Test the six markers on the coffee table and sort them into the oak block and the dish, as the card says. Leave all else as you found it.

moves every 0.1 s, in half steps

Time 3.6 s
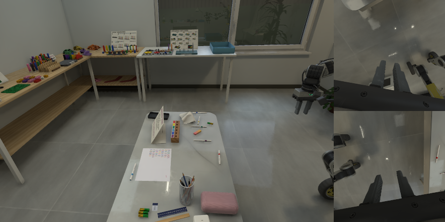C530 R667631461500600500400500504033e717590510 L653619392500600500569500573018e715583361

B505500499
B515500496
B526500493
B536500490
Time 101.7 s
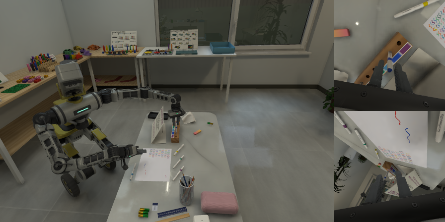C530 R456706483565549557427560532032e349691441 L510702553499600501408500462029e452653595

R500500500483490494500 L488440487494506499500
R496500502464478486500 L477436479490514497500
R494502503447464482500 L466440466483520494500
R494502501437454478500 L456448457479526493500
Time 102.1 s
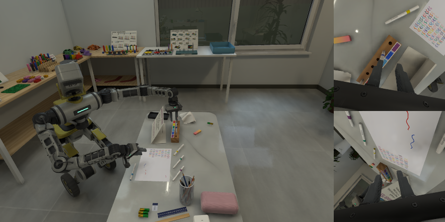C530 R455706483562556555429569510033e352687440 L506691549502600495405500469028e451649599

R494506497433446476500 L452454452477528491500e488490534
R491506495433440478500 L449462450477528491500e486490532
R489506493433438482500 L450470452476528489500
R489508491438434484500 L450478452476528487500
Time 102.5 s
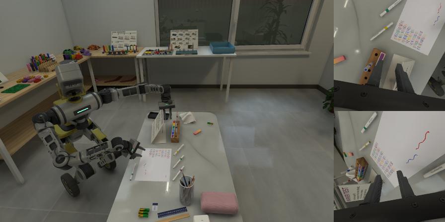C530 R453708482550574545455566440033e357678439 L494681537507597475400505491028e448648606

R486510488440432485500e524456497 L450484452478528487500
R484510484442428489500 L452494452478528485500
R482510482447424492500 L452500452478526485500
R481512480451422494500 L450508452478526483500
